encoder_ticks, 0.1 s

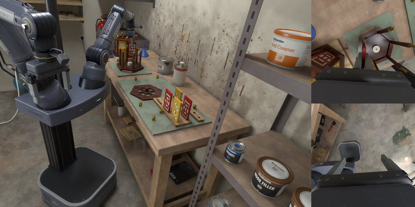R joints 9 -7 3 102 -20 83 -4, 329 -329 1188, 0 0 -100, 0 -100 0, 110. L joints 97 28 -15 55 22 79 -90, -37 752 1074, 13 5 -99, 37 -93 0, 7. Torso joints 578. Base. Camera 897 -730 1546, -35 79 -51, 89 45 10
2153,1969,2087,3206,1825,2997,2006,110,3155,2366,1872,2673,2300,2945,1022,7,578,0,0,2048

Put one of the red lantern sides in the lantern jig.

2153,1969,2087,3206,1825,2997,2006,110,3152,2379,1875,2706,2304,2900,1011,0,578,0,0,2048
